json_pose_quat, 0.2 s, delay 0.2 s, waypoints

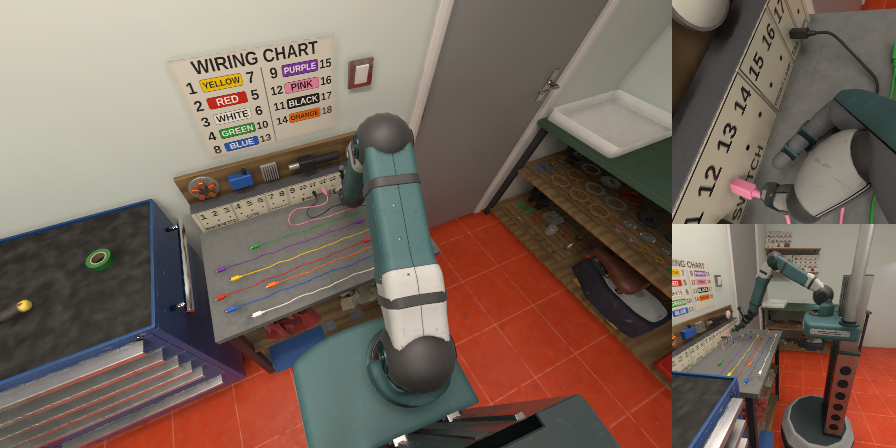R 695 -71 75, 70 49 -52, 19 -83 -53, 7, tips 13 33 123, 16 64 126, 7 45 65. Base. Camera 10 149 828, 57 -19 -80, -32 -95 0
{"arm": {"position": [0.695, -0.071, 0.075], "rotation": [0.292, -0.870, 0.026, -0.396], "gripper": 0.007, "thumb": [0.013, 0.033, 0.123], "index": [0.016, 0.064, 0.126], "middle": [0.007, 0.045, 0.065]}, "base": [0.000, 0.000, 0.000]}

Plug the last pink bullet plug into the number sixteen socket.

{"arm": {"position": [0.679, -0.087, 0.070], "rotation": [0.175, -0.915, -0.245, -0.269], "gripper": 0.008, "thumb": [0.015, 0.030, 0.124], "middle": [0.006, 0.044, 0.073]}}
